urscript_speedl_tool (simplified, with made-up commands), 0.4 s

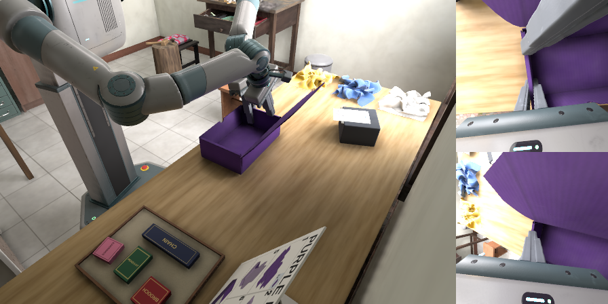R 124 524 846, 27 89 38, -52 46 -72, 0. L 66 584 898, 18 98 -11, -59 1 -81, 9. Base. Camera 617, -2 63 77, 100 4 0

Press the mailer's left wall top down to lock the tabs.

right: speedl(in_tool([-0.001, 0.012, 0.018, 0.00, 0.00, 0.00]), a=5)
right: rq_move(250)
left: speedl(in_tool([-0.001, 0.001, -0.001, 0.00, 0.00, 0.00]), a=5)
left: rq_move(242)
set_base([0.000, 0.000, 0.000])
